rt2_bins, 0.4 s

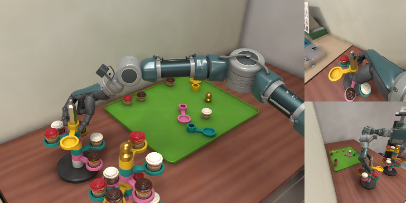R 761 -265 173, 20 56 -80, 94 -35 0, 32, tips 15 23 124, 24 71 126, 7 71 126, -10 43 56, -22 42 51. Base. Camera 432 463 778, 12 -82 -56, -98 -17 4

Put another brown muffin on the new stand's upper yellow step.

0 128 127 136 128 128 128 130 128 124 128 128 132 128 128 133 128 128 126 133 128 127 133 128 128 128
